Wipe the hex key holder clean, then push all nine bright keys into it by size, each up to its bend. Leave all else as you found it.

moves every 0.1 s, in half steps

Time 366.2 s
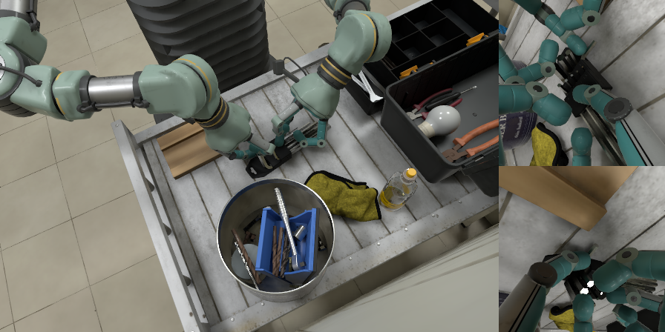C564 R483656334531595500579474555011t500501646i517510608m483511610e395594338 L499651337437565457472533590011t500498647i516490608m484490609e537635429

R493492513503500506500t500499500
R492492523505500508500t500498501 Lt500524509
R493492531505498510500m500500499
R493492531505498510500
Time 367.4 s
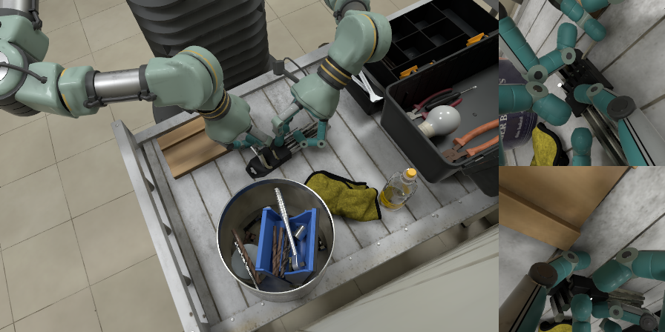C564 R481657340524597505580477555011t500502646i517510608m483509608e397593338 L499651337438565456472534590010t500500646i516490608m484490609e537635429

R504494496
R502488498t500498501
R504486498t500498501
R504484496 Lt500522509
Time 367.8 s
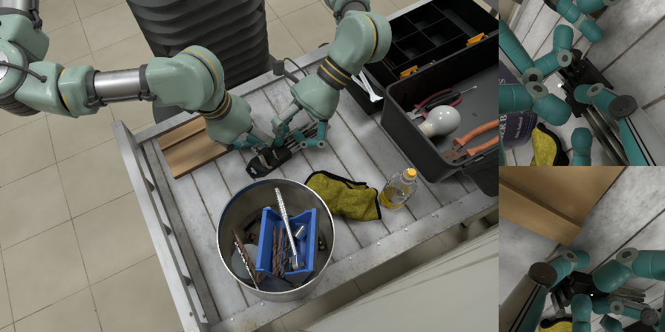C564 R482655340524597505580477555010t500500647i517510608m483509608e398592338 L499651337438565457472533590010t500500646i516490608m484490609e537635429

R504484496
R503484494
R505486493
R505486491
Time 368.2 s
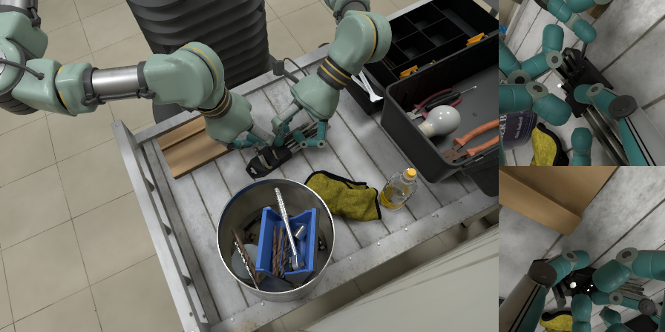C564 R482653339524597505580477555010t500500647i517510608m483509608e398591338 L499651337438565457472533590010t500500646i516490608m484490609e537635429

R507486491 Lt500521509
R507488491
R505490493
R500492500
